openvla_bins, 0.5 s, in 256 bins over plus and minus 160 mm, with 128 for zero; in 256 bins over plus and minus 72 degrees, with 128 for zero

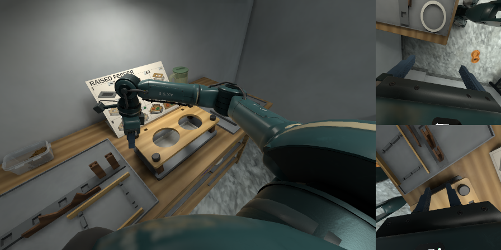R -213 59 510, -20 82 54, -44 -56 70, 37. L -462 282 70, -1 74 67, 69 49 -53, 110. Base. Head -34 42. Camera 534, 0 -74 -67

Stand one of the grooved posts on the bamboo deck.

48 159 97 127 102 115 87 128 128 128 128 128 128 255 128 128 128 128 128
